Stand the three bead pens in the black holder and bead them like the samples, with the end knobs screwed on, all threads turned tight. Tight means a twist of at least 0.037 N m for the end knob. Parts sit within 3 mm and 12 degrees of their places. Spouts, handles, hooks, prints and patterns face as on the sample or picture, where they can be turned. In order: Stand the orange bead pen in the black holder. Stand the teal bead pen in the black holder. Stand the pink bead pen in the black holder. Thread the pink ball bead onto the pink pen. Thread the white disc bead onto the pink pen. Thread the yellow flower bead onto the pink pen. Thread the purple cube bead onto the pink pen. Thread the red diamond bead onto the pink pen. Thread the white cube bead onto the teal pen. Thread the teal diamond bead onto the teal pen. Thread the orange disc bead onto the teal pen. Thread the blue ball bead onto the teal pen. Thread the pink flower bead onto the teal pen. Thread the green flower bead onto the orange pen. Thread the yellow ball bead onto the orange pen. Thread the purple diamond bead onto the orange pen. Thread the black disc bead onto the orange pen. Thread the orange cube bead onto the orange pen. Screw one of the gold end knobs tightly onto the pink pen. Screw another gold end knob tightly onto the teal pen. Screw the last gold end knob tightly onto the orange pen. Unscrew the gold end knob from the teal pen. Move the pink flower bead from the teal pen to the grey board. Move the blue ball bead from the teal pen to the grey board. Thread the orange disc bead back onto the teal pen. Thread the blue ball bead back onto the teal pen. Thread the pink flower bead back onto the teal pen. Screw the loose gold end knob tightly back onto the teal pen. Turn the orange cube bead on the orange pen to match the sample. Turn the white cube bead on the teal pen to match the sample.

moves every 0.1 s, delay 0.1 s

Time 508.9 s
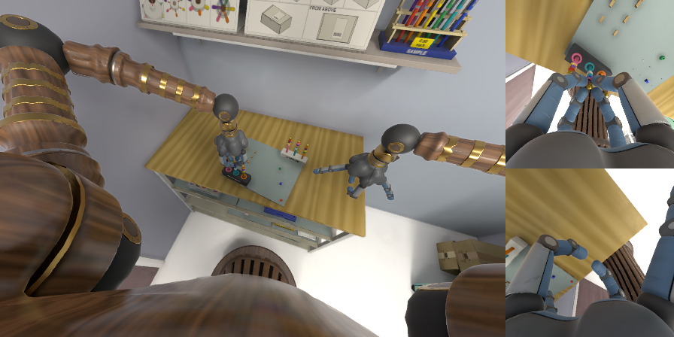C556 R602655329500600500461500408018t500481663i646500657m500519663r354500658e671554258 L480652359500600501574500567017t500518679i518500678m500481679r482500678e386538347

L499499499500534500500
L499499500500523500500t500496499i497500500m500503500r502500500
L500500499500514500500t500495499i496500500m500504500r504500500
L500500499500503500500t500495500i496500500m500504500
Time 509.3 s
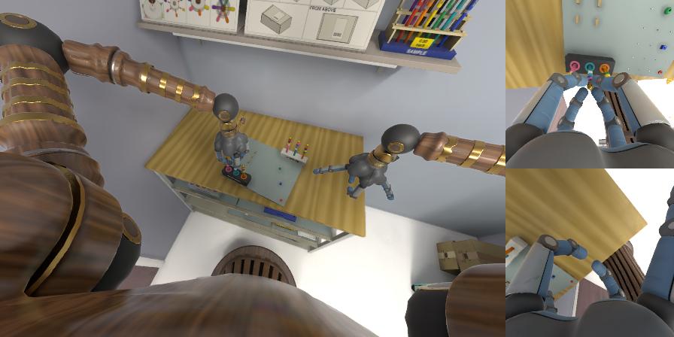C556 R602655329500600500461500408018t500481663i646500657m500519663r354500658e672554258 L480652359500600500594500534012t500515678i516500679m500483679r483500679e386538347

L499499499500481500500t500497500i496500500m500505500r504500500e501500501
L499499499500462500500t500500499i498500499m500502499r501500499
L499500499500456500500t500497497i494500496m500506496r505500496e500502501
L499500499501455499500t500496497i493500495m500507495r506500496
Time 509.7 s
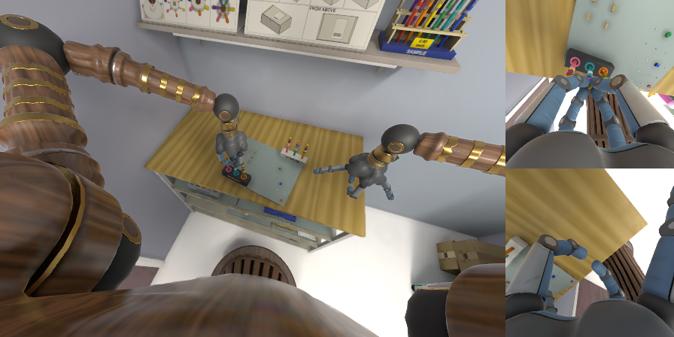C556 R602655329500600500460500408018t500481663i646500657m500519663r354500658e672554258 L480652358500600500569500572009t500514678i514500678m500485679r485500678e386538347

L499499499501455500500i494499497e500503501
L499499499500455500500m500505497
L499499499500454500500e501503501
L499500499500454500500
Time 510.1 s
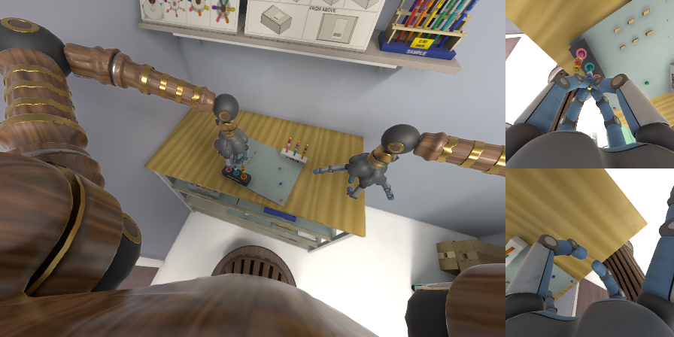C556 R602655329500600500460500408018t500481663i646500657m500519663r354500658e672554258 L480652359500600501505499600008t500513678i513500678m500486678r486500678e385539347

L500500499501455500500i495500497e501503502
L500500499501455500500
L499500499500455500500e502504502
L499499499500455500500
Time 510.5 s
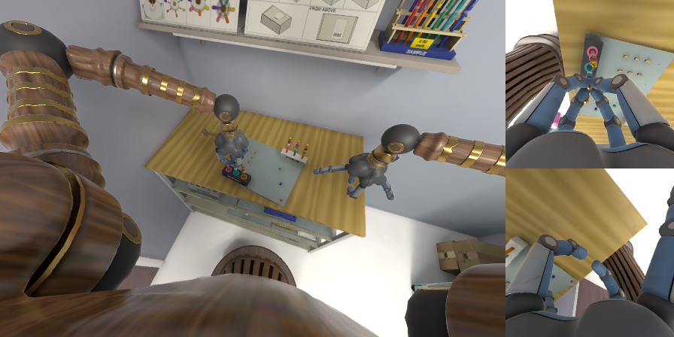C556 R602655329500600500460500408018t500481663i646500657m500519663r354500658e672554258 L480653359499600501439499580008t500513678i513500678m500486678r486500678e385541347

L499499499500454500500e500504501
L499500499501454499500
L499499499501453500500e500504501
L499499499500453500500
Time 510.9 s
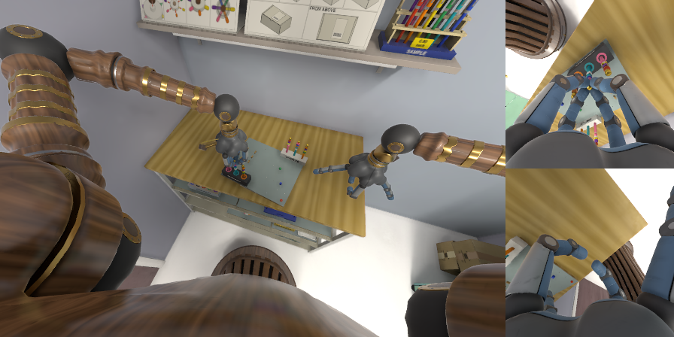C556 R602655329500600500461500408018t500481663i646500657m500519663r354500658e672554258 L480653358499600501402499520008t500513678i513500678m500486678r486500678e385542347

L500499499500453500500e499505501
L500500499500453500500
L500500499501453500500e499504501
L499500499501453499500
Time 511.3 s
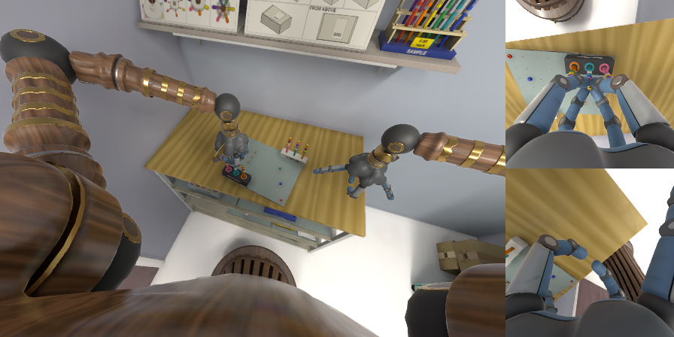C556 R602655329500600500461500408018t500481663i646500657m500519663r354500658e671554258 L480652359499600500414499449008t500513678i513500678m500486678r486500678e384544347

L499499499500453499500e500504500
L499499499500453500500
L499499499500453500500
L499500499501453500500e498506500
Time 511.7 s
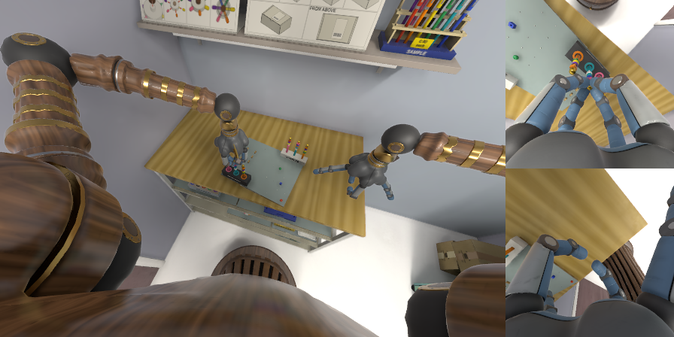C556 R602655329500600500461500408018t500481663i646500657m500519663r354500658e671554258 L480652359499600499470499405008t500513678i513500678m500486678r486500678e383546347

L499500499501453500500
L500499499500453499500e500505500
L499499499500453499500
L499500499501453500500e498505500
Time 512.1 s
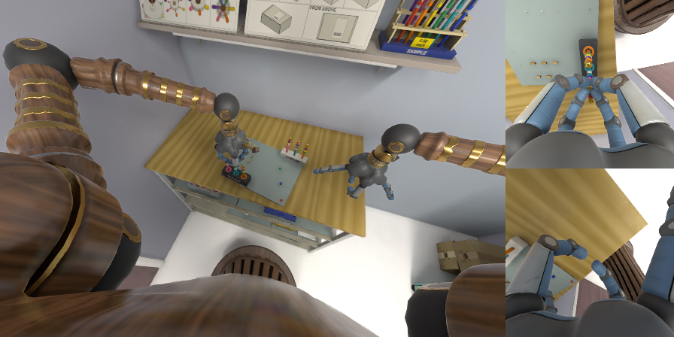C556 R602655329500600500461500408018t500481663i646500657m500519663r354500658e671554258 L480652359500600499542499409008t500513678i513500678m500486678r486500678e382548346

L499500499501454500500
L499499499500469500500
Lr504501498
hold
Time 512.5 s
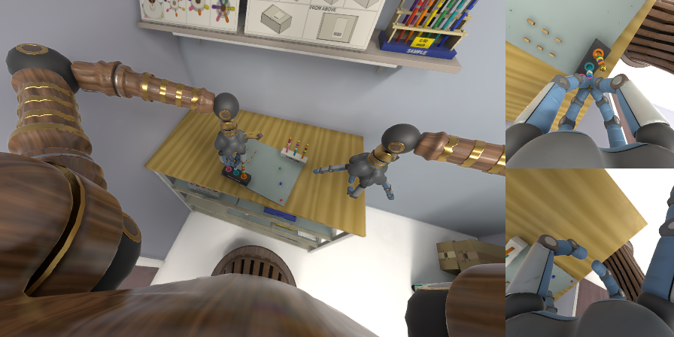C556 R602655329500600500461500408018t500481663i646500657m500519663r354500658e672554258 L480652358500600499578500437008t500513678i513500678m500486678r486500678e382550346

hold
L499500499501481500500e501500501
L499500499501461500500
L500499499500465500500e501505501
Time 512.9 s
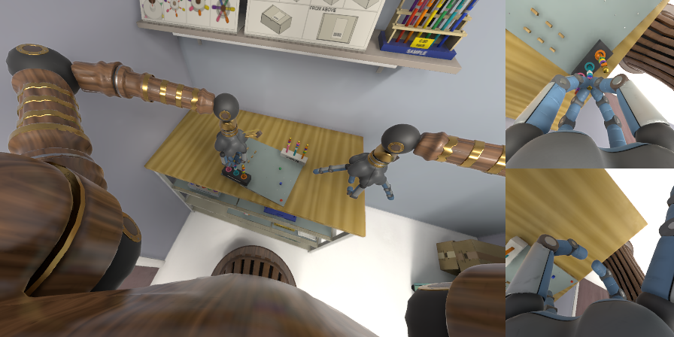C556 R602655329500600500460500408018t500481663i646500657m500519663r354500658e671554258 L480653359500600500593500462008t500513678i513500678m500486678r486501678e381551346

L499499499500484500500
hold
L499499499500500499500
L500500499
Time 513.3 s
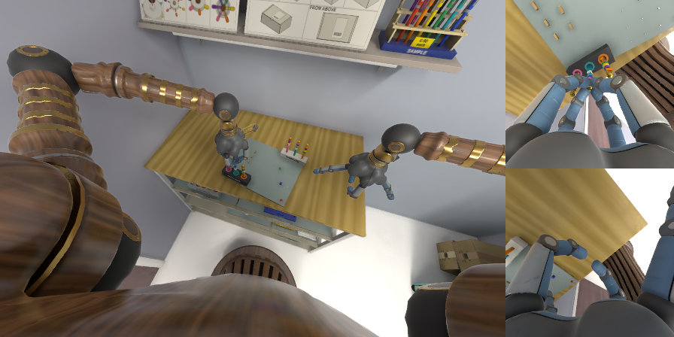C556 R602655329500600500461500408018t500481663i646500657m500519663r354500658e671554258 L480652358500600500597500476008t500513678i513500678m500486678r486501678e381551346

hold
hold
L499498499
L499497499
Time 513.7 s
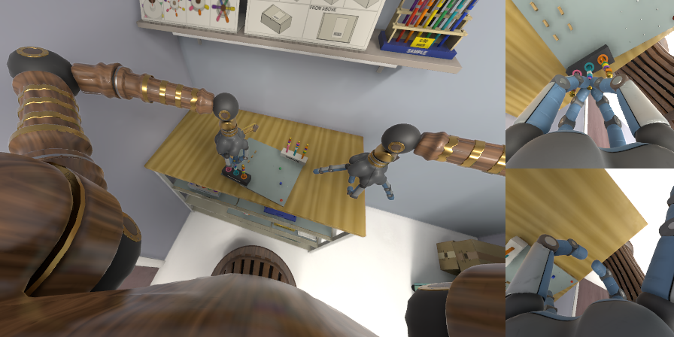C556 R602655329500600500461500408018t500481663i646500657m500519663r354500658e671554258 L480652358500600499597500476008t500513678i513500678m500486678r486501678e381551346

L499497499
L499497499
hold
Lm500504498r504500498
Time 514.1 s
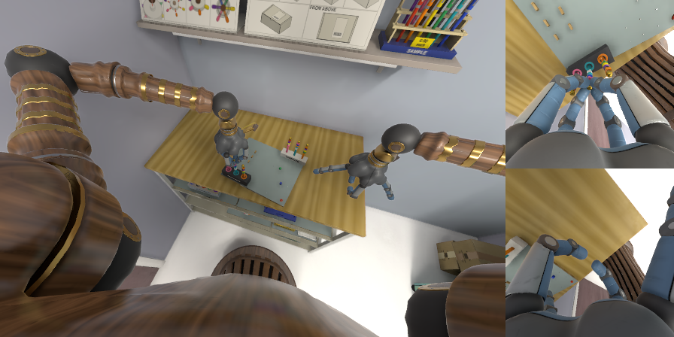C556 R602655329500600500461500408018t500481663i646500657m500519663r354500658e672554258 L480651358500600500597500476008t500513678i513500678m500486678r486501678e381550346

hold
hold
R495490500500501500500t500499499m500501500 L500495499
R489483502500502500500 L499491500
R475487505500505500500t500499500 L495488503
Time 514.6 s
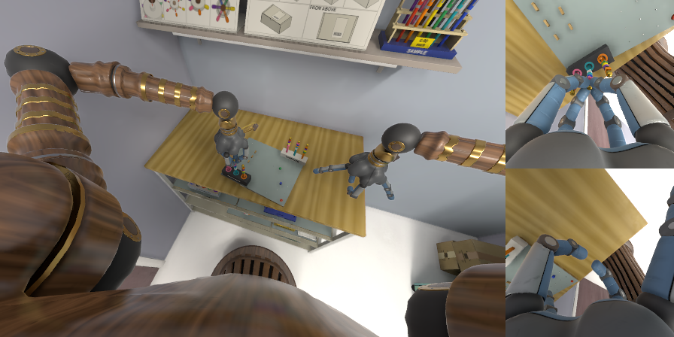C556 R600652329499600500460500409019t500481663i646500657m500519663r354500658e671552259 L480650359500600500597500476008t500513678i513500678m499486678r486501678e380549345

R461495509500508500500 L490488507
R448499512500510499500e482507554 L478492520e486492489
R440499514500512500500e475508562 L465497532500499500500e481493484
R437499515500513500500e469510563 L457500538
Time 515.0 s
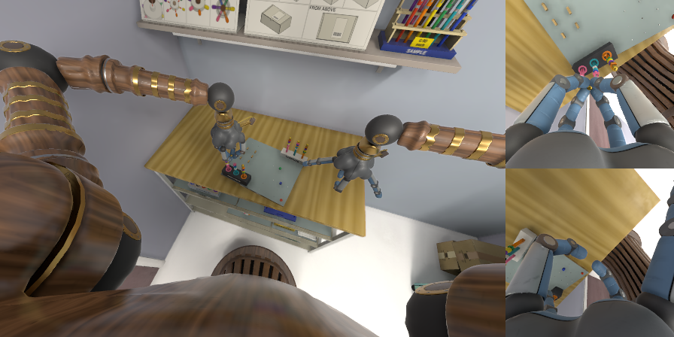C556 R581650334500600500448500415021t500480663i646500657m500520663r354500658e663555281 L473646365500600500597500476008t500513678i513500678m499486678r486501678e374546340

R438499514500513500500e466512560 L454500541
R438498514500512500500e463511557 L453498543
R439499514501512501500e459511553 L454500543501499501500
R440500514501513501500e455513550 L455508541
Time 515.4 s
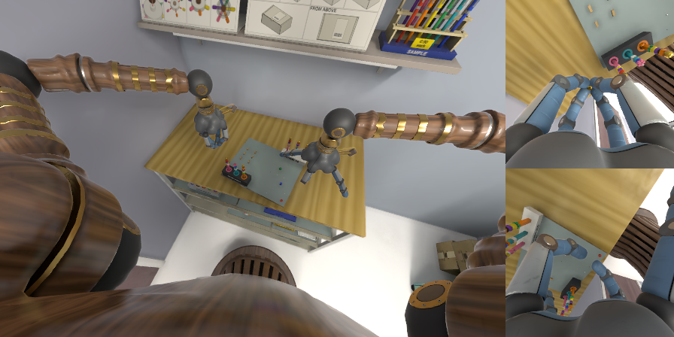C556 R554650341500600500432500427021t500480663i646500657m500520663r354500658e646559306 L453646384501600499597499477008t500513678i513500678m499486678r486501678e366547332

R440499514500513501500e452512546 L457517540
R439499514500512501500e449509543 L461529537e499511501
R439499514501512501500e446507539 L465538533e501528504
R440499514501512501500e446508534 L471544528e502539505
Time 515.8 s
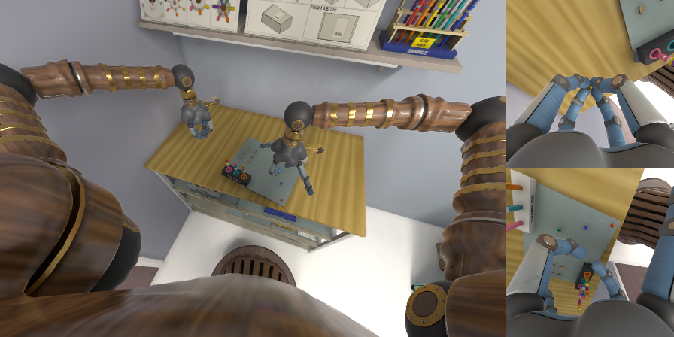C556 R527650347500600499418500442021t500480663i646500657m500520663r354500658e623562326 L434656402500600499597499477008t500513678i513500678m499486678r486501678e364555331

R441499513501513501500e445509530 L477548522e507538507
R441499513501513501500e444508526 L486540514502499501500e507528506
R442499513501512501500e442508522 L494530506e507521506
R446499512501511501500e447507517 L499516501t500496498i495501497r504499498
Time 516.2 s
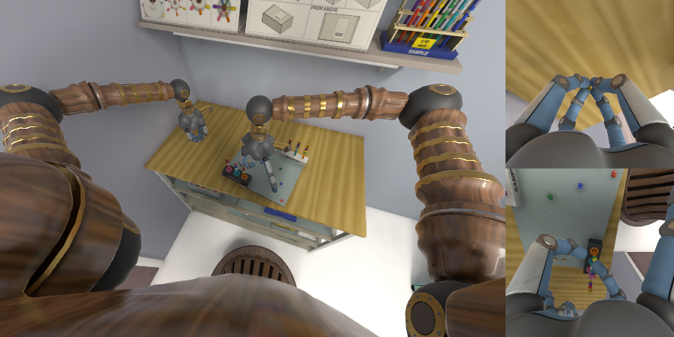C557 R500650353500600499408500460021t500480663i646500657m500520663r354500658e598565337 L425675410500600499598500478008t500513678i513500678m499486678r486501678e366567333

R453499511501510501500e454506512
R468503507501507501500e468507507
R484506504501503501500e483507503
R495504502501501501500e494503501
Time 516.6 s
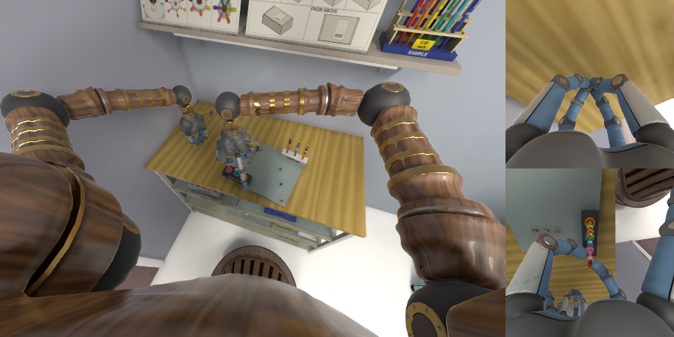C557 R481651358501600499404500472021t500480663i646500657m500520663r354500658e583568341 L425678411500600500598500478008t500513678i513500678m500485678r486500678e367568333

hold
hold
hold
hold
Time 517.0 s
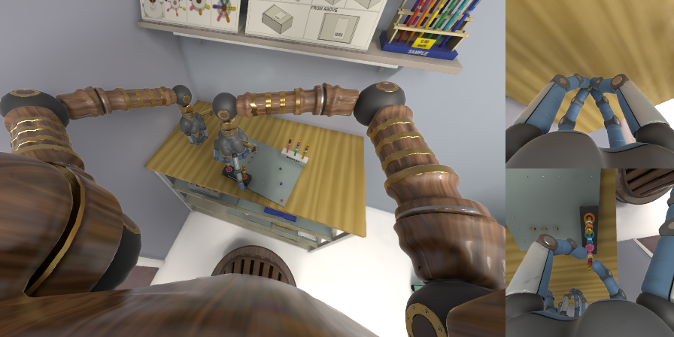C557 R480652358500600500404500473021t500480663i646500657m500520663r354500658e582567341 L425678411500600500598500478008t500513678i513500678m500485678r486500678e366568333

hold
R502500498
R503500498 L502498498
hold
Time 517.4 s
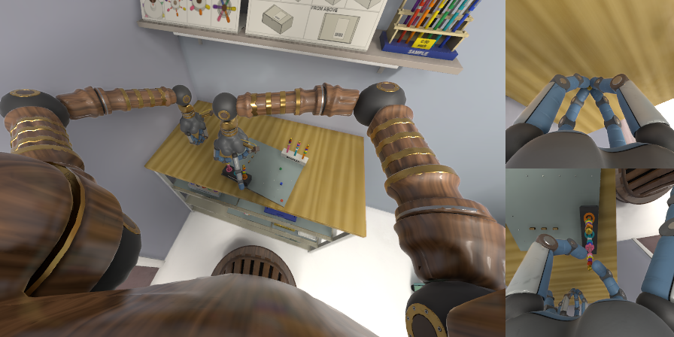C557 R481652358500600500404500473021t500480663i646500657m500520663r354500658e583567341 L425678411500600500598500478008t500513678i513500678m500485678r486500678e367568333

hold
hold
R502503498
R502507497
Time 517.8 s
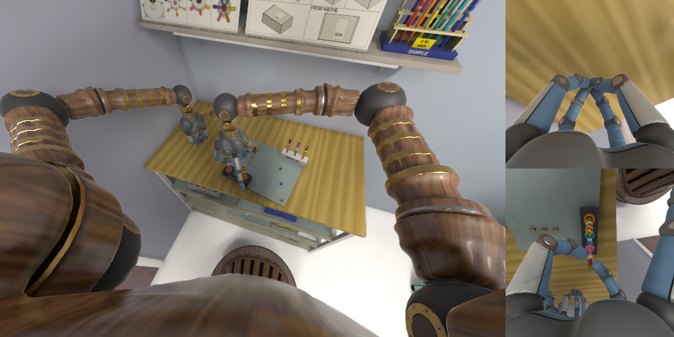C557 R481652358500600500404500473021t500480663i646500657m500520663r354500658e583568341 L425678411500600500598500478008t500513678i513500678m500485678r486500678e366568333

R502511498 Lr505501498
R502513499
R501513498
R501510498
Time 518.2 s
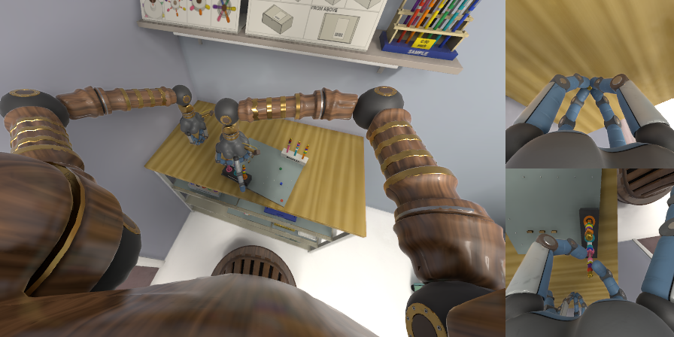C557 R481658358500600500404500473021t500480663i646500657m500520663r354500658e583572341 L425678411500600500598500478008t500513678i513500678m500485678r486501678e366568333

R501505499500500500500
hold
hold
Rt500503500m500497500
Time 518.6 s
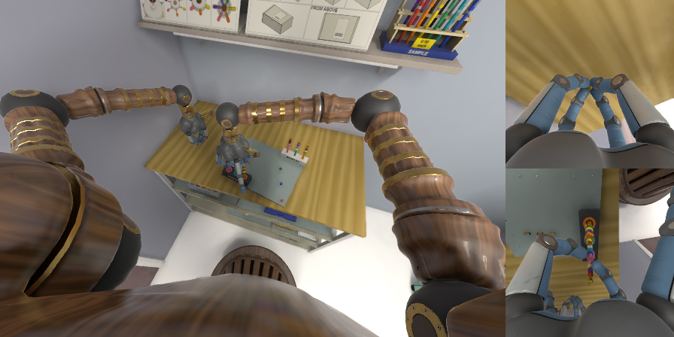C557 R481660358500600500404500473020t500480663i646500657m500520663r354500658e583573341 L425678411500600500598500478008t500513678i513500678m500485678r486501678e367568333

Rt500505500m500495500
R500500499t500505500
Rt500505500m500495500
Rt500502498i498500502m500497498r502500502
R501499498t500502498i494500505m500497498r507500506
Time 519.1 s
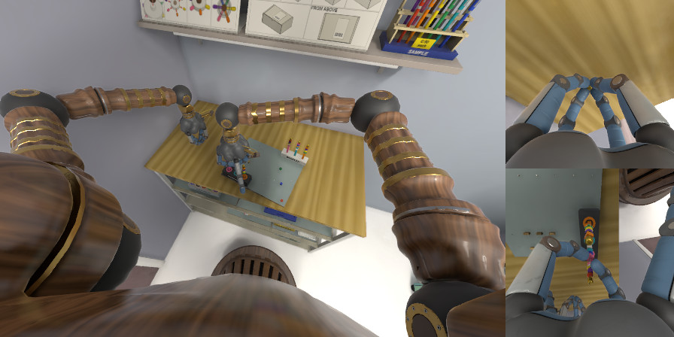C557 R481660358500600500404500473010t500485663i646500657m500515663r354500658e583573341 L425678411500600500598500478008t500513678i513500678m500485678r486501678e367568333

Rt500503498i493500506m500496497
Rt500502500i492500506m500497499r508500506
Ri493500506r506500505
Ri493500505r506500504
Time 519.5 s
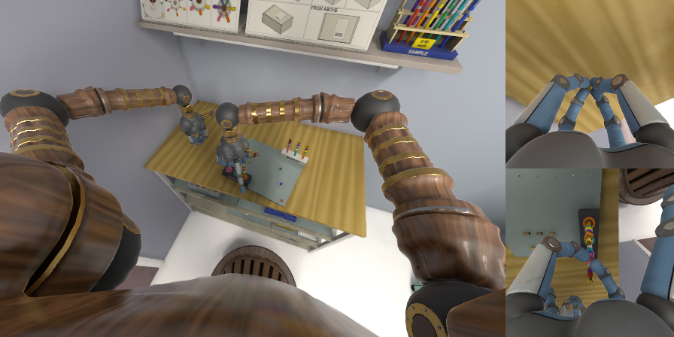C557 R481660358500600500404500473008t500486662i638500664m500514662r362500664e583573341 L425678411500600500598500478008t500513678i513500678m500485678r486501678e367568333

Rr505500504
Ri497500502r503500502
Ri498500501r502500501 Li496500498r505500497
R501501499
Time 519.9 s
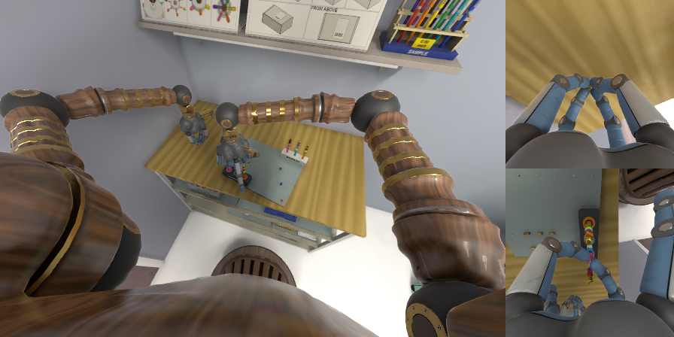C557 R481660358500600500404500473008t500486663i633500668m500514663r367500668e583573341 L425678411500600500598500478008t500513678i513500678m500485678r486501678e367568333

R501502499
R501503498
R501505498
R502505499
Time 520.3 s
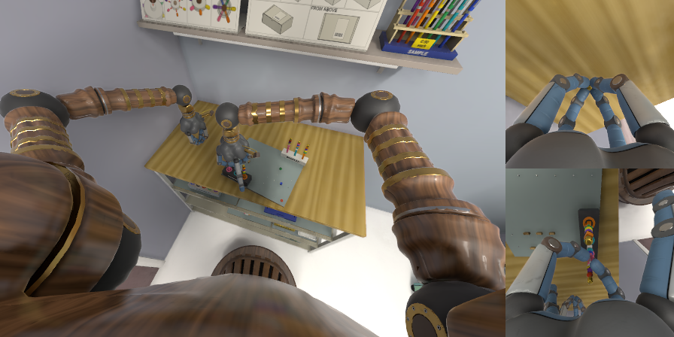C556 R481660358500600500404500473009t500486662i631500669m500514662r368500668e583573341 L425678411500600500598500478008t500513678i514500678m500485678r486501678e366568333

R506500502
R513495506e508496499
R525501514e519498496
R538511521t500501499e525503494
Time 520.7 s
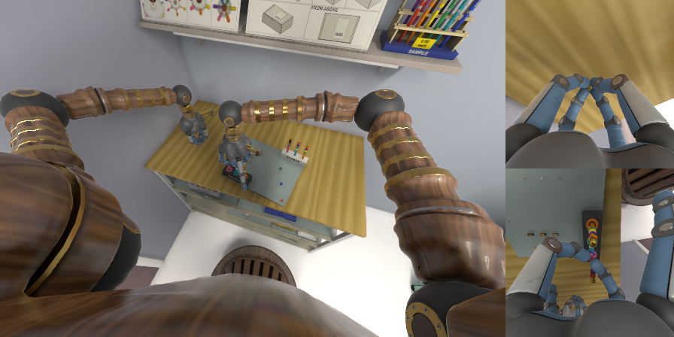C557 R486660361499600500404499472010t500488662i631500669m498517664r368500668e588572340 L425678411500600500598500478008t500513678i514500678m500485678r486501678e367568333

R546527524
R537528520
R518514510
Rt500499501i515500489m498502502r487500490
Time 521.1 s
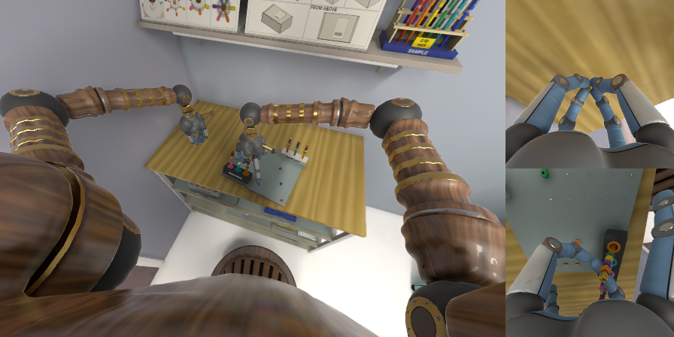C557 R500669369499600499404499472004t500488661i631500669m502511661r368500668e597576337 L425677411500600500598501478008t500513678i514500678m500485678r486501678e366568333

R498499500
Rm497502503
Rm496503503r494500495
R501499499500500500500m495503503r497500498
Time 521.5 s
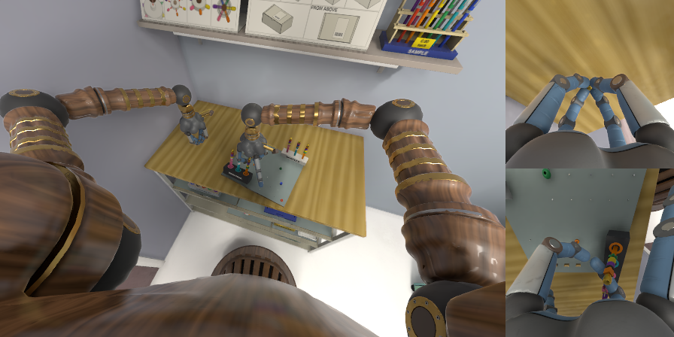C556 R500669370499600500404499472005t500487662i646500658m503512663r356500659e598576337 L425677411500600500598500478008t500513678i514500678m500485678r486501678e366568333

R501499499m494503502 L501499499
Rm495502501
hold
Rm496501500
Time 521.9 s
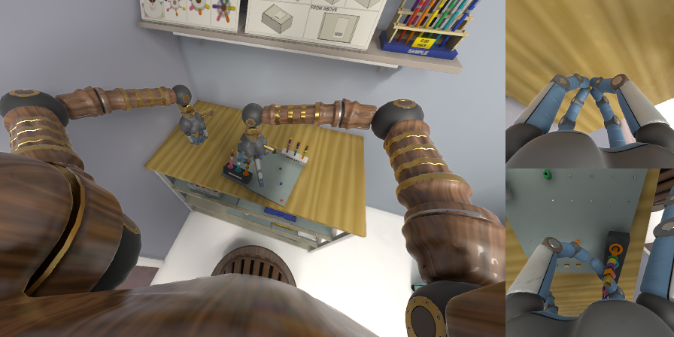C556 R500669369499600500404499471006t500487662i646500658m501513664r354500657e598576337 L425677411500600500598500478008t500513678i514500678m500485678r486501678e366568333

hold
Rm496501500
R499499499
R498499499
R498499498m496502500
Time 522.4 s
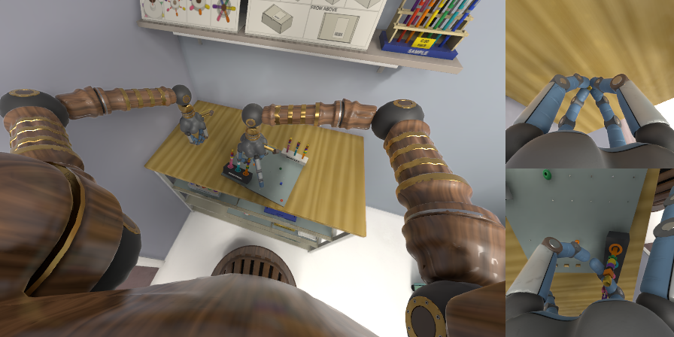C556 R500669369499600500404499471006t500487662i646500658m500513663r354500657e598576337 L425677411500600500598500478008t500513678i514500678m500485678r486501678e366568333

R497499497
R497499496m496502500
R497499496
R497499496
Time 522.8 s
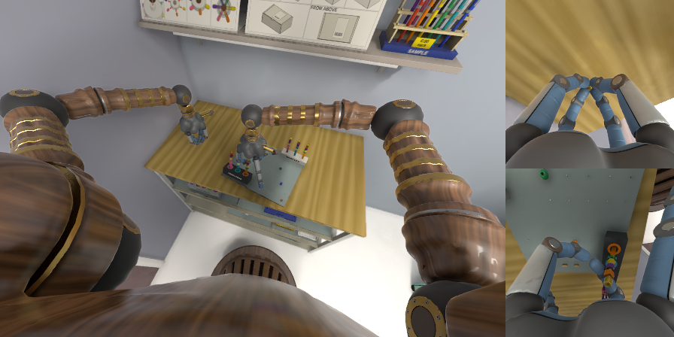C556 R500669368499600500404499471006t500487662i646500658m500512662r354500657e598576337 L425677411500600500598500478008t500513678i514500678m500485678r486501678e366568333

R497499496m496502501
R497499496
R496499496
R496500496m496502502
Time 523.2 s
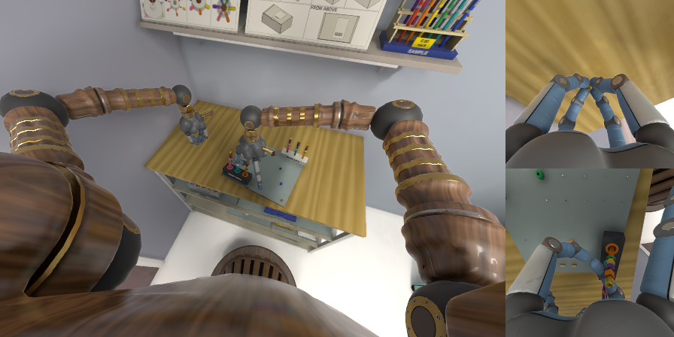C556 R499669366499600500404499471006t500487662i646500658m500513662r354500657e597577337 L425677411500600500598500478008t500513678i514500678m500485678r486501678e366568333

R497500496 Lm501504499
R497499497
R497499498
R498499498
